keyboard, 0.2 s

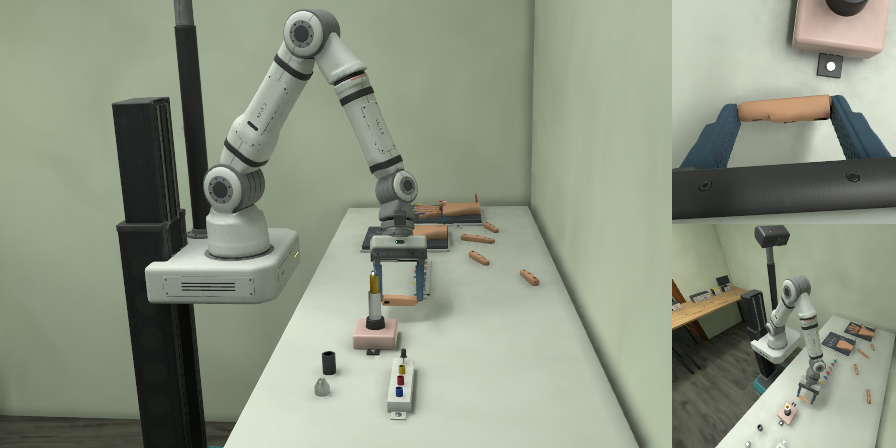R 106 528 1459, -3 89 -45, -100 -7 -7, 72. Base. Camera 581, -1 25 97, 100 4 0

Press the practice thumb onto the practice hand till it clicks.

> d6 r2 w2 i4 q6 x10
